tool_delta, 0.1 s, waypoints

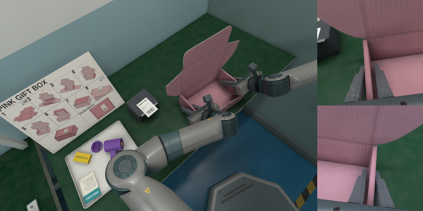R 262 662 486, -42 66 62, 83 0 56, 18. L 57 662 344, -42 66 62, 83 0 56, 21. Base. Camera 1441, -10 87 48, 99 12 0

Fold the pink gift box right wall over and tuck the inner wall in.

R497501506500502500512 L498501503498503500509 B500500500
